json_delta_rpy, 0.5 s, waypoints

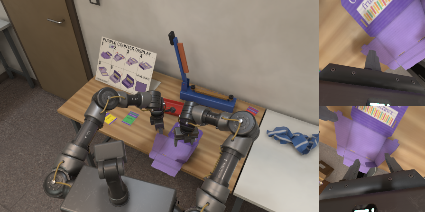R 515 -118 110, 7 10 -99, 43 -90 -6, 72. L 600 30 50, -3 -11 -99, -92 -38 7, 0. Base. Camera -302 -271 1244, 66 22 -72, 29 -96 -3

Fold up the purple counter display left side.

{"right": {"position": {"x": 35.1, "y": -38.7, "z": -33.0}, "rotation": {"roll": -9.6, "pitch": 2.6, "yaw": -13.0}, "grip": 0.81}, "left": {"position": {"x": 21.9, "y": 49.2, "z": -14.0}, "rotation": {"roll": 6.0, "pitch": -1.5, "yaw": 0.1}}}
